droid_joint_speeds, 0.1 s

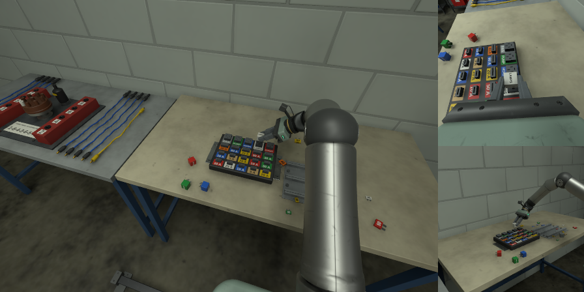R joints -9 54 -16 73 -112 -72 -122, 686 173 90, 3 76 -65, 100 -5 0, 27. Torso joints 519. Base. Camera 11 173 688, 67 20 -71, 28 -96 0

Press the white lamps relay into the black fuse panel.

[0.01, 0.02, 0.01, -0.01, -0.02, -0.01, -0.12, 1.00, 0.000, 0.000, 0.000, 0.00]
